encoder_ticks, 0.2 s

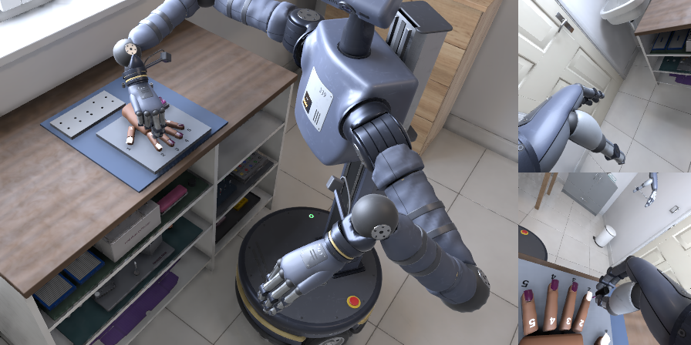R joints 95 53 -108 91 142 -62 -88, 496 -175 85, 1 20 -98, -26 95 19, 6, tips 15 36 125, 24 57 125, 6 57 126, -10 43 56, -22 42 51. L joints -27 67 68 127 83 -97 16, 350 458 232, 0 0 -100, -100 0 0, 96, tips 15 12 123, 21 -106 124, 4 -106 125, -13 -107 122, -28 -104 102. Torso joints 578. Base. Camera 622 866 1032, -27 -63 -73, -95 31 8
3126,2646,824,3080,3666,1343,1050,6,15,36,125,24,57,125,6,57,126,-10,43,56,-22,42,51,1739,2814,2817,3490,2995,944,2225,96,15,12,123,21,-106,124,4,-106,125,-13,-107,122,-28,-104,102,578,0,0,2048

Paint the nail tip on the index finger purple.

3124,2639,810,3075,3669,1344,1048,0,16,46,122,23,50,123,6,53,124,-10,44,56,-21,41,51,1737,2810,2816,3492,2992,945,2223,96,15,12,123,21,-106,124,4,-106,125,-13,-107,122,-28,-104,102,580,0,0,2048
